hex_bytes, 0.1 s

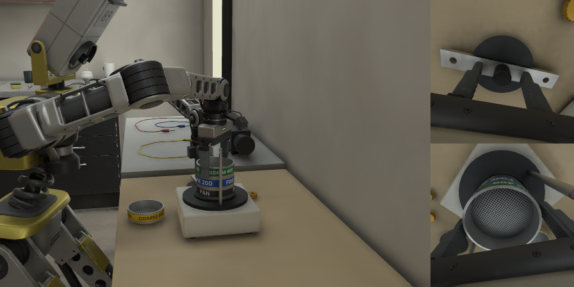R 0 358 1104, 0 100 0, -42 0 -91, 110. L -46 483 1362, 0 100 0, 33 0 -94, 60. Base. Camera 1298, 0 26 97, 100 0 0

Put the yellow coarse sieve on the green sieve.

8018017E180080080000080080080080080080074F800800800
